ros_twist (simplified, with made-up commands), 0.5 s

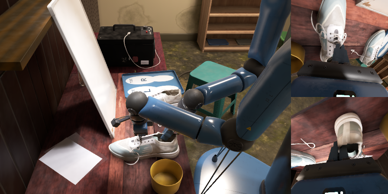R 395 14 57, 42 6 -91, -12 99 1, 8. L 481 64 103, 2 -35 -94, 30 -89 34, 2. Base. Camera 293 772 825, 19 -78 -60, -97 -25 1

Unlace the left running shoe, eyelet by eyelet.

right_twist: {linear: {x: 0.000, y: 0.000, z: 0.000}, angular: {x: 0.00, y: 0.00, z: 0.00}}
right_gripper: {position: 0.000}
left_twist: {linear: {x: 0.026, y: -0.012, z: -0.013}, angular: {x: -0.11, y: 0.24, z: 0.00}}
left_gripper: {position: 0.005}
cmd_vel: {linear: {x: 0.000, y: 0.000}, angular: {z: 0.000}}
